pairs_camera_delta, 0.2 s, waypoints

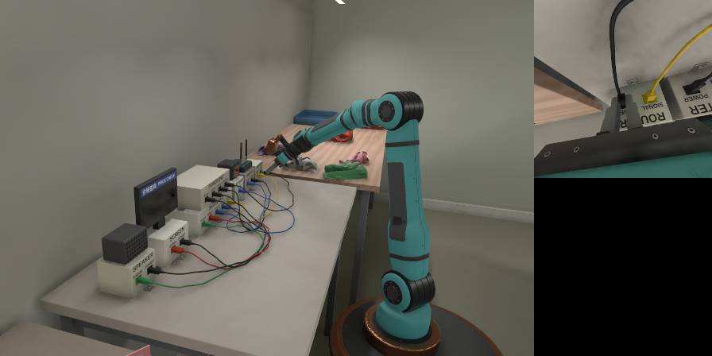R 9 -34 1881, -70 58 41, -30 28 -91, 11. Camera 602, 4 -95 -31

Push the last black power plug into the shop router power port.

position x=-5 y=+0 z=+2 rotation rx=+0.0 ry=-1.1 rz=-0.4 grip=-11
